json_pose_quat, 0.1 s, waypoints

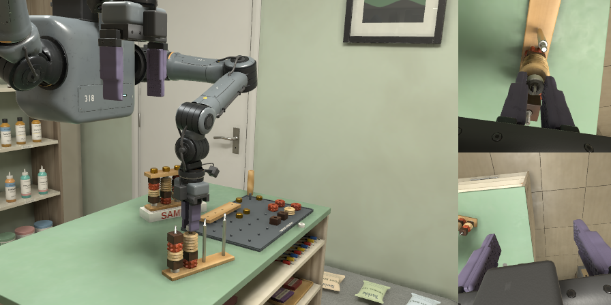R 511 -428 515, 0 0 -100, 0 -100 0, 94. L 369 -8 133, 0 0 -100, 91 -41 0, 21. Base. Camera 926 -976 563, -41 89 -20, 90 43 4
{"right": {"position": [0.511, -0.428, 0.515], "rotation": [0.000, 1.000, 0.000, 0.000], "gripper": 0.094}, "left": {"position": [0.369, -0.008, 0.133], "rotation": [0.001, -0.840, -0.542, 0.000], "gripper": 0.021}, "base": [0.000, 0.000, 0.000]}

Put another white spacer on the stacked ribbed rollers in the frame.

{"left": {"position": [0.368, -0.008, 0.126], "rotation": [0.000, -0.840, -0.543, -0.001], "gripper": 0.031}, "base": [0.001, 0.000, 0.000]}
